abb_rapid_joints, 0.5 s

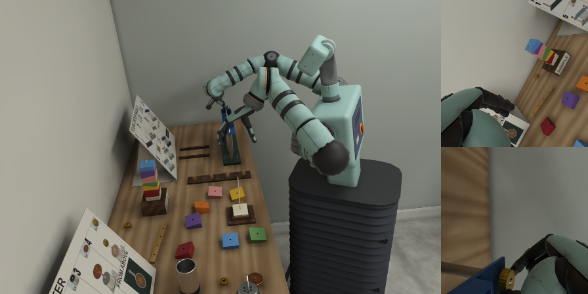R joints 122 32 -117 66 134 -124 119, 585 -200 1049, -39 -45 -81, 76 -66 0, 8, tips 9 25 103, 13 54 104, 6 38 52. L joints 100 137 -42 133 152 -126 86, 247 419 1223, -9 20 -98, -93 -37 1, 81, tips 13 10 103, 18 -89 104, 3 -90 105. Torso joints 224. Base. Camera -176 1335 1748, 41 -78 -47, -90 -42 -9
T_ROB_R: MoveAbsJ [121.8,31.8,-116.9,65.7,133.8,-123.6,118.6], vmax, fine, tool0;
T_ROB_R: g_MoveTo 7.9;
T_ROB_R: Set_thumb [8.6,25.2,103.3];
T_ROB_R: Set_index [13.4,53.5,104.3];
T_ROB_R: Set_middle [5.7,37.8,52.5];
T_ROB_L: MoveAbsJ [100.3,136.7,-42.1,132.8,151.7,-125.7,85.6], vmax, fine, tool0;
T_ROB_L: g_MoveTo 80.6;
T_ROB_L: Set_thumb [12.7,10.3,103.3];
T_ROB_L: Set_index [17.8,-89.0,104.3];
T_ROB_L: Set_middle [3.4,-89.5,105.2];
Set_torso [224.0];
Set_base [0.0,0.0,0.0];

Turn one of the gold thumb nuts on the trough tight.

T_ROB_R: MoveAbsJ [121.7,31.7,-116.9,65.5,133.6,-123.6,118.5], vmax, fine, tool0;
T_ROB_R: g_MoveTo 0.0;
T_ROB_R: Set_thumb [20.9,59.6,85.3];
T_ROB_R: Set_index [19.0,21.6,86.6];
T_ROB_R: Set_middle [5.7,38.3,52.6];
T_ROB_L: MoveAbsJ [100.4,136.6,-42.4,132.7,151.5,-125.5,85.5], vmax, fine, tool0;
Set_base [0.1,0.1,0.0];
